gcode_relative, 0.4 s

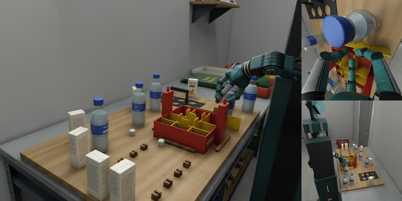R 70 -302 143, -7 -49 -87, 60 67 -43, 20, tips 0 -18 152, 16 9 152, -16 9 152. Base. Camera 1001 -157 434, -85 -42 -32, -45 89 3

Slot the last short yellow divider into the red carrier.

G91 G1 X-0.9 Y-0.3 Z-25.0 A0.0 B0.0 C0.0 S27.8
M100 (thumb) 0.0 -3.2 -0.2
M100 (index) 3.0 2.1 0.0
M100 (middle) -3.4 2.0 0.1
